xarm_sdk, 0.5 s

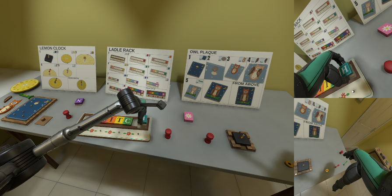R 421 -411 270, -1 0 -100, 69 -72 -1, 96, tips 15 -12 123, 21 106 124, 4 106 125, -13 107 122, -28 104 102. L 518 127 58, 1 -1 -100, -100 -8 0, 40, tips 15 -18 124, 23 -73 125, 6 -73 126, -10 -43 56, -22 -41 51. Base. Head 11 32. Camera 149 18 494, 75 17 -63, 20 -98 -3
right.set_servo_cartesian([421.4, -411.4, 270.0, -179.6, 0.2, 43.9])
right.set_gripper_position(850)
right.move_thumb(15.0, -12.0, 123.1)
right.move_index(21.1, 105.7, 124.2)
right.move_middle(4.0, 106.3, 125.3)
right.move_ring(-12.5, 106.7, 121.6)
right.move_little(-28.1, 104.4, 102.2)
left.set_servo_cartesian([518.3, 127.4, 58.0, -179.7, -0.4, -85.2])
left.set_gripper_position(350)
left.move_thumb(15.4, -18.4, 124.3)
left.move_index(23.2, -73.1, 125.4)
left.move_middle(5.9, -72.7, 125.6)
left.move_ring(-9.9, -42.9, 56.0)
left.move_little(-21.5, -41.3, 51.1)
base.move(0.0, 0.0, 0.0)
head.move(11.4, 31.6)

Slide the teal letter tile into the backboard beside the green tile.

right.set_servo_cartesian([421.1, -411.5, 270.0, -179.6, 0.2, 43.9])
right.move_thumb(14.9, -12.0, 123.1)
left.set_servo_cartesian([520.9, 127.0, 41.6, -180.2, -2.9, -86.7])
left.set_gripper_position(221)
left.move_thumb(15.9, -30.8, 122.3)
left.move_index(23.2, -67.8, 124.5)
left.move_middle(6.5, -66.7, 123.7)
left.move_ring(-10.2, -42.5, 56.1)
left.move_little(-20.9, -40.8, 51.4)
head.move(11.5, 31.5)
